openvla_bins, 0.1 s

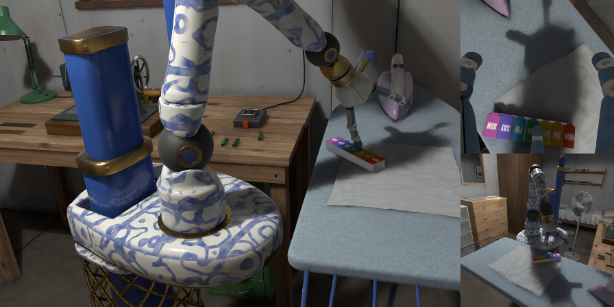R 353 -96 1171, 62 51 60, 27 58 -77, 142, tips 0 -82 147, 71 41 147, -73 42 146. Camera 1416, -8 -90 -43

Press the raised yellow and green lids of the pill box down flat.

128 131 129 128 128 128 255 128 128 128 128 128 128 128 128 128
